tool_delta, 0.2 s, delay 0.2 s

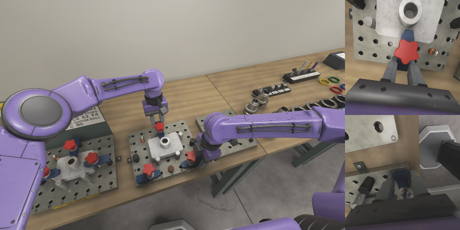R 105 573 257, -17 98 -5, 30 0 -95, 42. L -64 537 410, 5 98 -16, -96 0 -29, 28. Base. Camera 588, 0 76 65, 100 0 0

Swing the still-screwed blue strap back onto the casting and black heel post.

R500500500500500500500 L500500500500500499530 B500500500
